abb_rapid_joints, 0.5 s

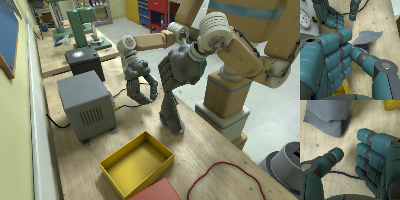R joints 26 3 75 39 -97 6, 523 -57 986, -5 57 -82, 100 9 0, 25, tips 0 -27 181, 43 24 184, 14 24 184, -14 24 184, -43 24 184. L joints 21 6 110 41 -112 11, 492 91 1132, 14 -52 -84, -94 19 -27, 0, tips 0 13 181, 43 -6 184, 14 -6 184, -14 -6 184, -43 -6 184. Torso joints 747. Camera 823 552 1514, -36 -69 -63, -87 50 -6
T_ROB_R: MoveAbsJ [25.6,2.8,75.2,39.3,-96.6,6.5], vmax, fine, tool0;
T_ROB_R: g_MoveTo 25.3;
T_ROB_R: Set_thumb [0.0,-27.0,180.6];
T_ROB_R: Set_index [42.7,24.1,183.6];
T_ROB_R: Set_middle [14.2,24.1,183.6];
T_ROB_R: Set_ring [-14.2,24.1,183.6];
T_ROB_R: Set_little [-42.7,24.1,183.6];
T_ROB_L: MoveAbsJ [21.2,6.2,110.0,40.7,-111.6,11.0], vmax, fine, tool0;
T_ROB_L: g_MoveTo 0.0;
T_ROB_L: Set_thumb [0.0,13.1,181.1];
T_ROB_L: Set_index [42.7,-5.9,184.2];
T_ROB_L: Set_middle [14.2,-5.9,184.2];
T_ROB_L: Set_ring [-14.2,-5.9,184.2];
T_ROB_L: Set_little [-42.7,-5.8,184.2];
Set_torso [746.8];

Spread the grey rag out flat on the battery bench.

T_ROB_R: MoveAbsJ [25.5,2.9,75.3,39.4,-96.6,6.7], vmax, fine, tool0;
T_ROB_R: Set_thumb [0.0,-27.1,180.5];
T_ROB_R: Set_index [42.7,24.1,184.0];
T_ROB_R: Set_middle [14.2,24.1,184.0];
T_ROB_R: Set_ring [-14.2,24.1,184.0];
T_ROB_R: Set_little [-42.7,24.1,184.0];
T_ROB_L: MoveAbsJ [21.1,6.2,110.0,40.7,-111.5,10.9], vmax, fine, tool0;
T_ROB_L: Set_thumb [0.0,2.9,176.9];
T_ROB_L: Set_index [42.7,-1.1,182.3];
T_ROB_L: Set_middle [14.2,-1.1,182.3];
T_ROB_L: Set_ring [-14.2,-1.1,182.3];
T_ROB_L: Set_little [-42.7,-1.1,182.3];
